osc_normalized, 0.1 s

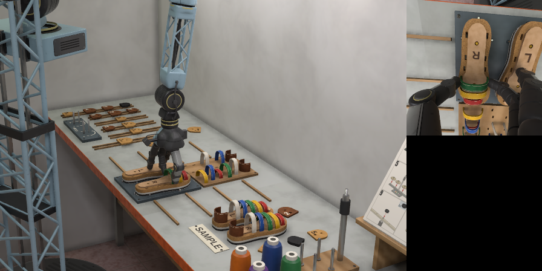R 247 -415 62, 0 1 -100, 40 92 0, 56, tips 0 -41 175, 30 98 176, 0 39 177, -30 107 171. Base. Camera -1354 -1748 1020, 75 56 -36, 60 -80 1

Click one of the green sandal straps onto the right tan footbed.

[-0.003, -0.001, -0.020, 0.000, 0.000, 0.000, 0.46, 0.000, 0.000, 0.000, 0.000, 0.000, 0.000, 0.000, 0.000, 0.000, 0.000, 0.000, 0.000, 0.000, 0.000, 0.000]
